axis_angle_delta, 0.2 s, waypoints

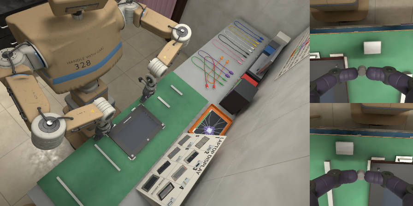R 334 -151 49, 0 0 -100, -1 100 0, 8, tips 0 -13 129, 0 11 130. L 333 177 49, 0 1 -100, -1 100 1, 9, tips 0 14 129, 0 -12 130. Base. Camera 602 -348 1012, -19 48 -85, 73 65 21

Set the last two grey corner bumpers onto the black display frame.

right position: 0.6 2.6 -0.7; rotation: 0.74 -0.67 -0.04 0.3; gripper: 0.0; thumb: 0.0 0.4 -0.2; index: 0.0 -0.7 -0.3
left position: 0.5 -3.6 -0.6; rotation: -0.94 -0.33 -0.07 0.3; gripper: 0.0; thumb: 0.0 -0.2 -0.1; index: 0.0 0.3 -0.1
base: 0.0 0.0 0.0
